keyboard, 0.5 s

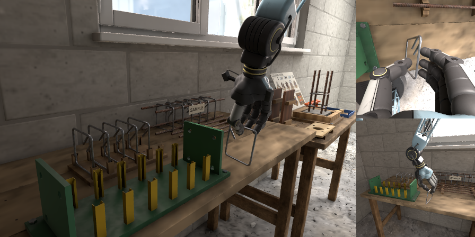R 209 210 726, 4 93 38, 78 -26 56, 16, tips 0 -21 176, 30 19 179, 0 18 178, -30 19 178. Camera 318, 0 25 97, 100 -2 0

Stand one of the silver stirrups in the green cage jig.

> a11 r5 w12 k11 e3 l5
